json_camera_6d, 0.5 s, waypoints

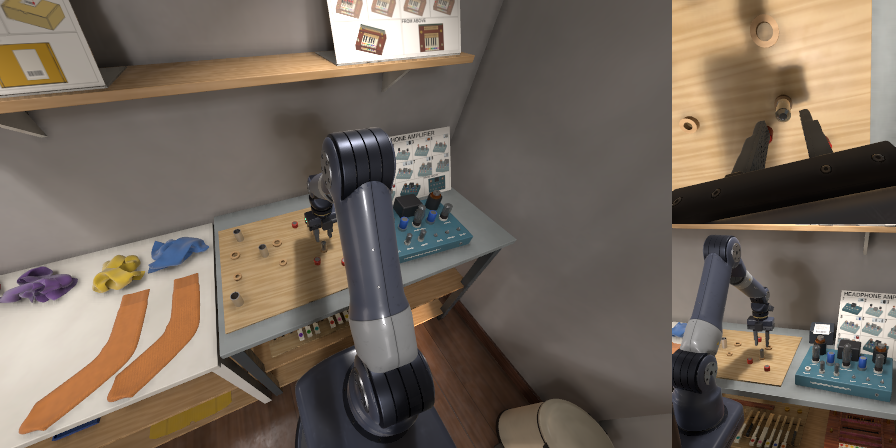R -45 44 832, 0 69 72, 90 -31 30, 38. Base. Camera 1567, 0 -70 -72
{"arm": {"position": [-0.045, 0.044, 0.832], "rotation": [-0.433, -0.649, 0.625, 0.901, -0.309, 0.303], "gripper": 0.038}, "base": [0.000, 0.000, 0.000]}

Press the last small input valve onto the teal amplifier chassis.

{"arm": {"position": [-0.046, 0.065, 0.851], "rotation": [-0.434, -0.649, 0.625, 0.901, -0.310, 0.303], "gripper": 0.038}, "base": [0.000, 0.000, 0.000]}
